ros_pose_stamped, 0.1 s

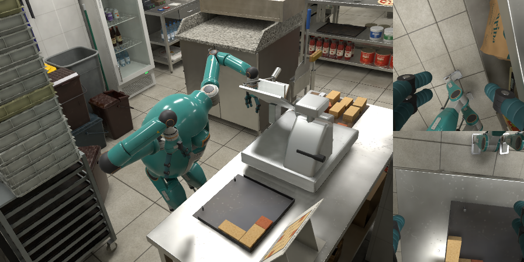R 271 -359 262, 0 0 -100, 0 100 0, 126, tips 0 -75 146, 12 74 147, -12 74 147. L 247 446 92, 0 0 -100, 85 -52 0, 62, tips 0 40 145, 12 -39 146, -12 -39 146. Base. Camera 1047 -1208 1190, -50 66 -56, 84 54 -12
right_pose: {position: {x: 0.2710, y: -0.3586, z: 0.2616}, orientation: {x: -0.001, y: -1.000, z: -0.001, w: 0.000}}
right_gripper: {position: 0.1261}
right_thumb: {thumb_x: 0.0000, thumb_y: -0.0749, thumb_z: 0.1456}
right_index: {index_x: 0.0115, index_y: 0.0737, index_z: 0.1467}
right_middle: {middle_x: -0.0115, middle_y: 0.0737, middle_z: 0.1467}
left_pose: {position: {x: 0.2468, y: 0.4464, z: 0.0915}, orientation: {x: 0.873, y: 0.489, z: 0.002, w: 0.001}}
left_gripper: {position: 0.0623}
left_thumb: {thumb_x: 0.0000, thumb_y: 0.0402, thumb_z: 0.1452}
left_index: {index_x: 0.0115, index_y: -0.0392, index_z: 0.1465}
left_middle: {middle_x: -0.0115, middle_y: -0.0391, middle_z: 0.1465}
base: {forward: 0.0000, left: 0.0000, turn_left: 0.000}

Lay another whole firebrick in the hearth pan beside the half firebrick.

right_pose: {position: {x: 0.2710, y: -0.3587, z: 0.2616}, orientation: {x: -0.001, y: -1.000, z: -0.001, w: 0.000}}
right_index: {index_x: 0.0115, index_y: 0.0736, index_z: 0.1468}
left_pose: {position: {x: 0.2468, y: 0.4463, z: 0.0915}, orientation: {x: 0.873, y: 0.489, z: 0.002, w: 0.001}}
left_gripper: {position: 0.0627}
left_thumb: {thumb_x: 0.0000, thumb_y: 0.0405, thumb_z: 0.1452}
left_index: {index_x: 0.0115, index_y: -0.0396, index_z: 0.1465}
base: {forward: 0.0045, left: 0.0357, turn_left: 0.003}
